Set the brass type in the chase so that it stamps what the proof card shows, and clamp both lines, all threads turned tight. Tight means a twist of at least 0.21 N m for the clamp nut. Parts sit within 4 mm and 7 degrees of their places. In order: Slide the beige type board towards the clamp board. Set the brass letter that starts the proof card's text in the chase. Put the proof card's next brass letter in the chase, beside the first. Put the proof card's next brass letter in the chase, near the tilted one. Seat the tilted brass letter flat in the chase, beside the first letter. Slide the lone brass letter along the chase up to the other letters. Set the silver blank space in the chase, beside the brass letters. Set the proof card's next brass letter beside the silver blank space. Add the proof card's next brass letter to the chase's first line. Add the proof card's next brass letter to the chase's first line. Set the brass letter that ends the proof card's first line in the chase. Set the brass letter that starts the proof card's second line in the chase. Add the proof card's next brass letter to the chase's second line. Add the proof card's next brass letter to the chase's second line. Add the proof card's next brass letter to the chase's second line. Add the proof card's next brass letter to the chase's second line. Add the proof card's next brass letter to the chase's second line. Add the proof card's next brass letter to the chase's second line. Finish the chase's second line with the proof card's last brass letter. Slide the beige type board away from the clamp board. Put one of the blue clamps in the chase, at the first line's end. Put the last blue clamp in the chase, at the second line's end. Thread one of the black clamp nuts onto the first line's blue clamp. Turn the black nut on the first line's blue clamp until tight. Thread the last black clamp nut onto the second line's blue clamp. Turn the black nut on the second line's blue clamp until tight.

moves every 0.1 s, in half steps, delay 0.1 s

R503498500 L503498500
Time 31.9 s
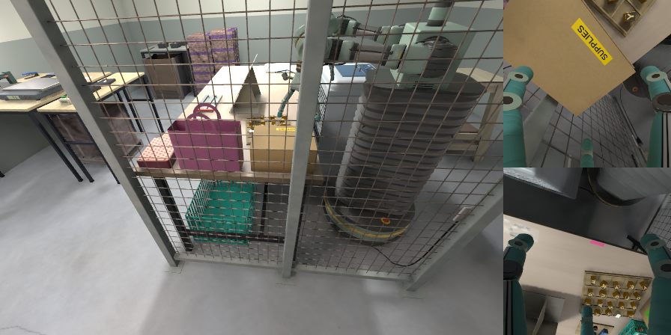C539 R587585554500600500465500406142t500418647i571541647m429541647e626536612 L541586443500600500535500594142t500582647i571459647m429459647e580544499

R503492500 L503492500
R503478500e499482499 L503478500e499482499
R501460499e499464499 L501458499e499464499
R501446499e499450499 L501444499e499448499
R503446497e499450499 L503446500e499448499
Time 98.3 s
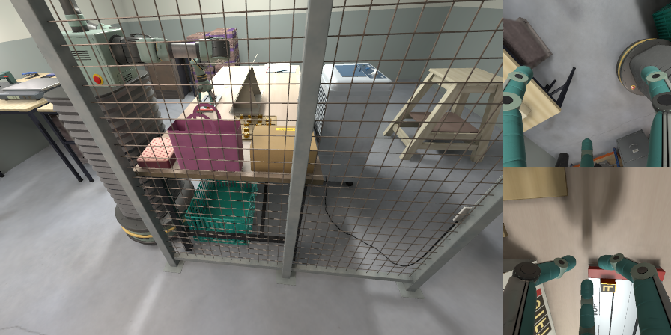C539 R430626566510599496422510562034t500475646i522512646m479512646e459542509 L231576646500600500598500483142t500582647i571459647m429459647e293534618

R584496359503496506500e463484311 Le499500501
R594496366503496506500e449486325
R600498371
R608498374501498504500
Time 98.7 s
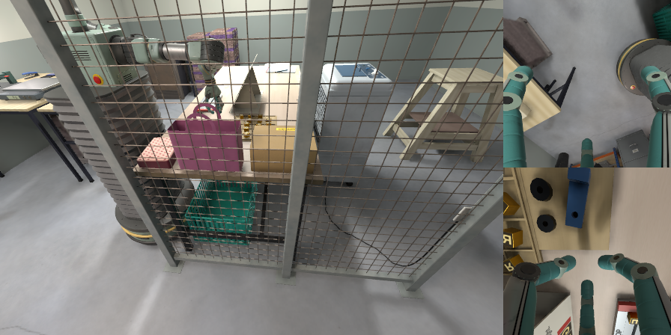C539 R445626543506600498421506561034t500475646i522512646m478513646e452539477 L231576646500600500598500483142t500582647i571459647m429459647e292533618

R614498379501496504500m499500500
R621498386503496506500e455486426
R624498392503496506500e468492452
R622502403503496506500e483498475
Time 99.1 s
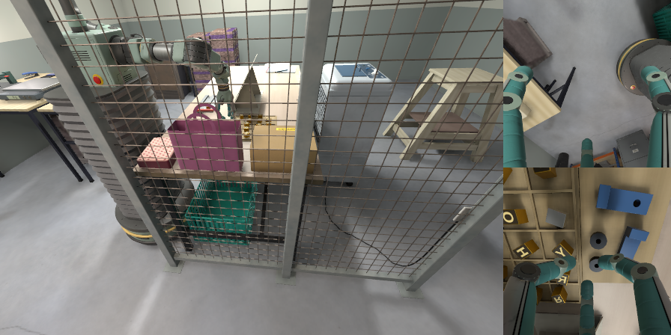C539 R465627523503600499420503559035t500475646i522512646m478513646e444536462 L231576646500600500598500483142t500582647i571459647m429459647e292534618

R612504416501496504500e496504493
R585504441
R553502462
R524500481i501501500
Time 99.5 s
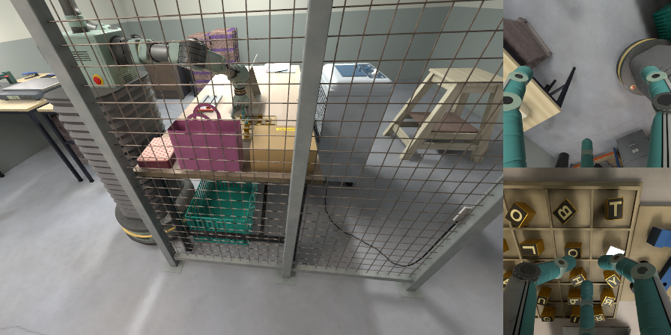C539 R483628510500600500418500558035t500475646i522512646m477513646e443536461 L231575646500600500598500483142t500582647i571459647m429459647e292533618

hold
hold
R499496499500500500500
hold
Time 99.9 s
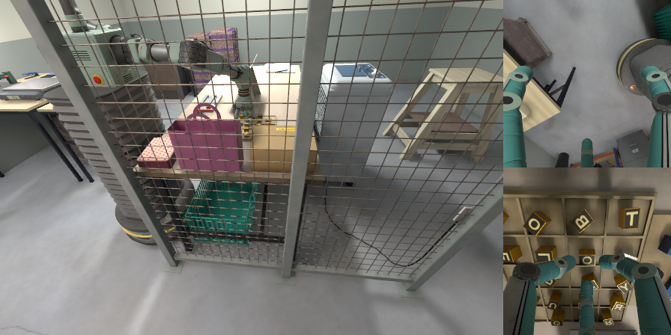C539 R485628508500600500418500558035t500475646i523513646m477513646e443536461 L231576646500600500598500483142t500582647i571459647m429459647e292534618

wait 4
R497498500
hold
hold
hold
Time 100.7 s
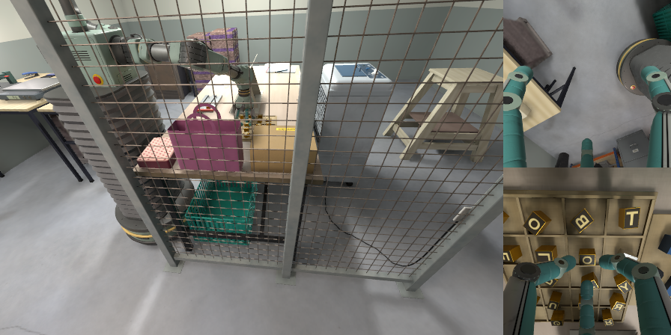C539 R485628509500600500418500558036t500475646i523513646m477513646e443536462 L231576646500600500598500483142t500582647i571459647m429459647e292533618

R496506496500494500500
R494514494500488500500
R496526496500488500500
R497532497
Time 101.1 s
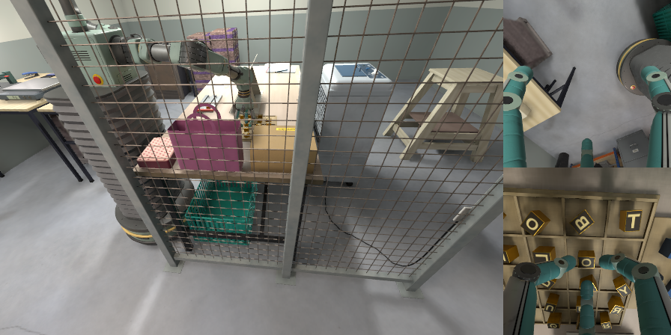C539 R485630508500600500416500554036t500475646i523513646m477513646e444537462 L231576646500600500598500483142t500582647i571459647m429459647e292533618

R499530499
R499522499t500503500i497498500m503498500
R499510501t500511500i490494500m510495500
R497502503i490494500m510495500
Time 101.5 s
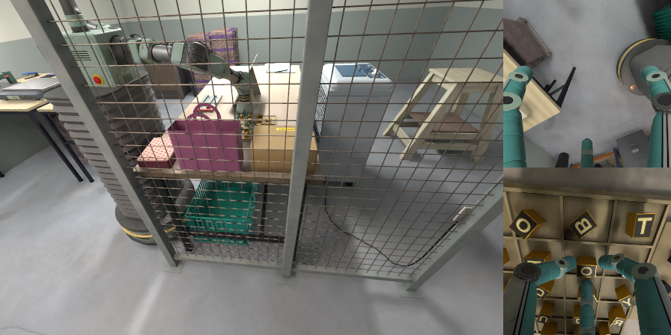C539 R485635508500600499415500553029t500478646i520512647m481511646e445539464 L231576646500600500598500483142t500582647i571459647m429459647e292533618

Rt500500499i497498498m502499498
R497498503t500505496i490492493m506496495
Rt500512493i483488488m512493491
Rt500514493i484488489m514493492
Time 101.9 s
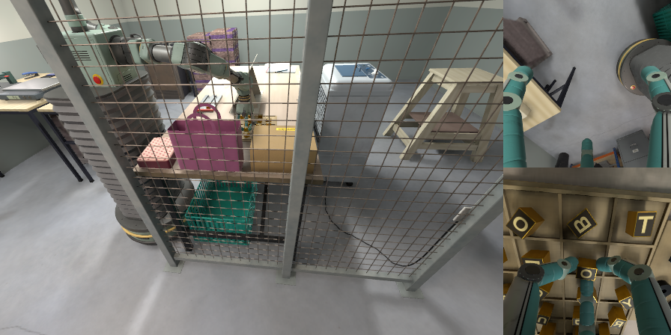C539 R485635509500600499415500553022t500479646i517511646m485507644e445539464 L231576646500600500598500483142t500582647i571459647m429459647e292533618

Ri485488490m513495493
Rt500509496i492491495m506498498
Rt500508496
hold
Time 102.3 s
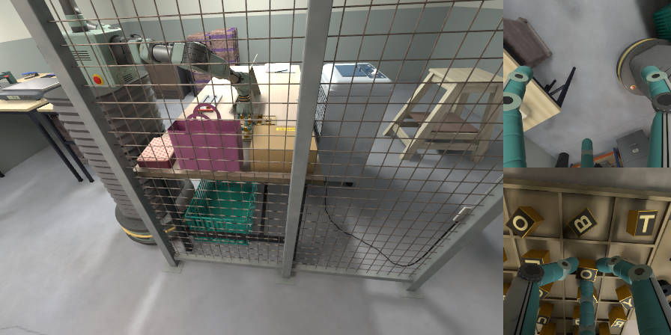C539 R485635509500600500415500553023t500479645i517511645m485508644e445539464 L231576646500600500598500483142t500582647i571459647m429459647e292533618

Ri491490494
hold
R499492499
R499484499
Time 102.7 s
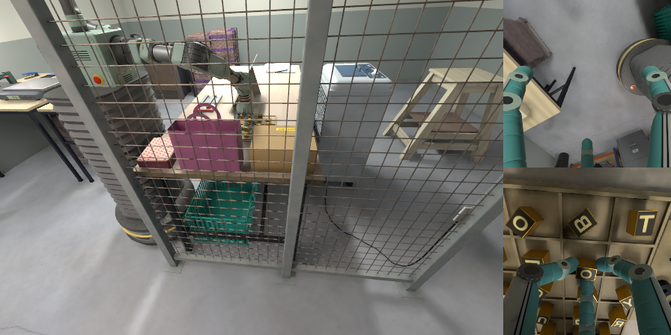C539 R485635509500600500415500553023t500479645i518511645m486508644e445539464 L231576646500600500598500483142t500582647i571459647m429459647e292533618

R497468500
R496452499
R485446507
R465452519e488488483
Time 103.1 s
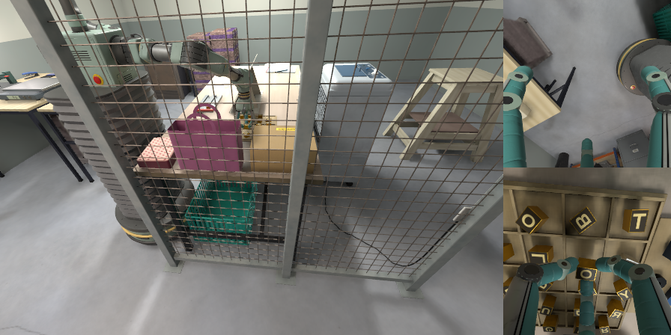C539 R484629509500600500415500553023t500479645i518511645m486508644e444536462 L231576646500600500598500483142t500582647i571459647m429459647e292533618

R434466542t500510496i490489494e493494490
R401480565501502499500t500512495i488488493m508497496
R375490585500504500500t500513494i486487491m510496495
R361494597t500514493i485486490m511495494
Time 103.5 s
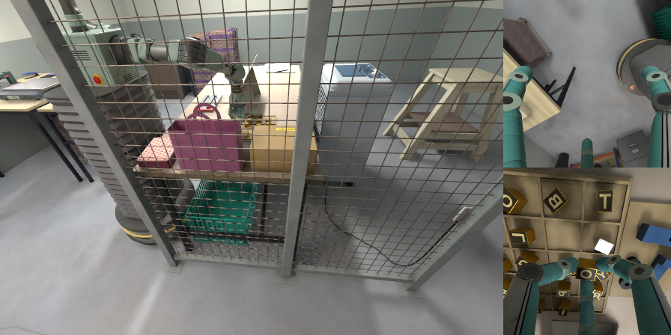C539 R470625518500600500416501554022t500479645i518511645m486508644e443535461 L231576646500600500598500483142t500582647i571459647m429459647e292534618

R359496605501504501500m510495495e536516557
R362498611501504501500e546524576
R367496617501506501500e554528605
R376496625e560526636
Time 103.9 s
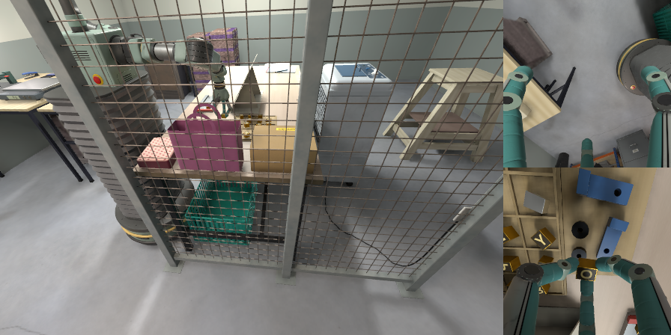C539 R447625537500600500417500556022t500480645i518511645m486508644e450538473 L231576646500600500598500483142t500582647i571459647m429459647e292534618

R387496633500506500500e559524666
R398496643
R413496653500506500500
R429498660i485485490
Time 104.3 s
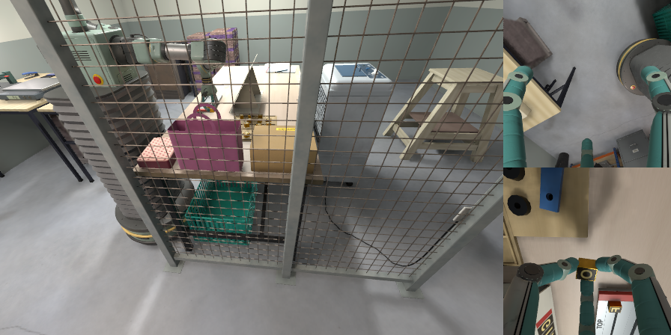C539 R431625557500600500418501557022t500480645i518511645m486508644e457540494 L231576646500600500598500483142t500582647i571459647m429459647e292533618

R447502661501504501500
R463506653501504501500e487504671
R478506626e481502635
R487504588i485485490m509496496
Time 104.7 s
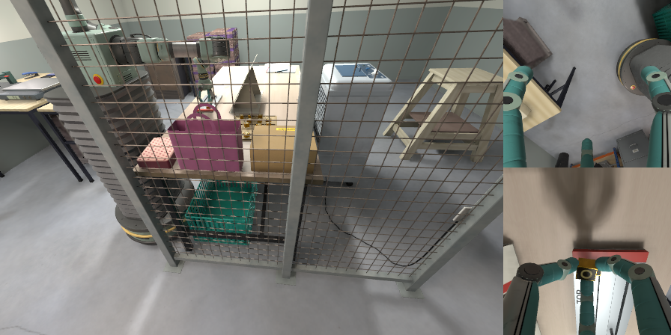C539 R421627587500600499420500560022t500480645i518510645m486508644e457542532 L231576646500600500598500483142t500582647i571459647m429459647e293533618

R495500548
hold
hold
R499498499501502499500
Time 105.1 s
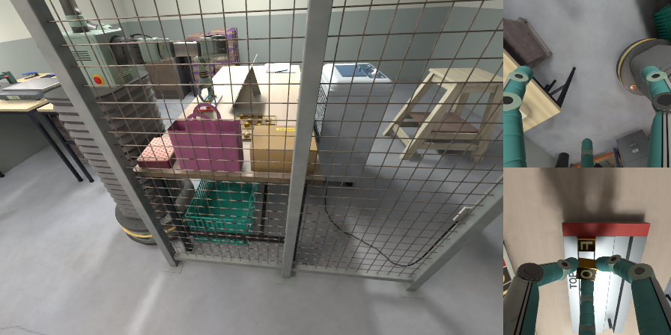C539 R421627593500600499420500560022t500480645i518510645m486508644e456542537 L231576646500600500598500483142t500582647i571459647m429459647e293533618

hold
hold
hold
R497502494500480500500
